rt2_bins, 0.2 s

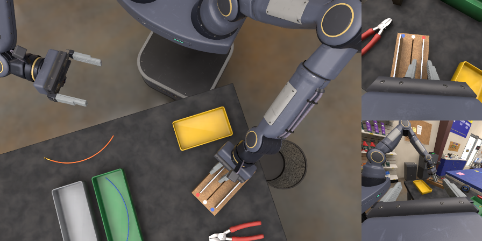R 471 -41 232, -25 96 -7, 94 26 23, 110. L 527 385 50, 57 -17 -80, -29 -96 0, 27. Camera 530 265 938, -11 -7 -99, -47 88 -1

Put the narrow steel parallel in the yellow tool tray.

0 128 128 128 128 128 128 0 128 128 128 128 128 128 255
